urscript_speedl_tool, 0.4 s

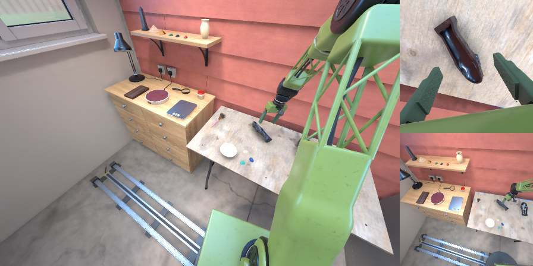R 448 596 662, -12 99 -3, -99 -12 -10, 88. Base. Camera 1488, 0 73 68, 100 0 0

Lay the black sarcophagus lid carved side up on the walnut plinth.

speedl(in_tool([0.029, -0.040, 0.052, -0.15, 0.22, -0.55]), a=5)
rq_move(39)
set_base([0.000, 0.000, 0.000])
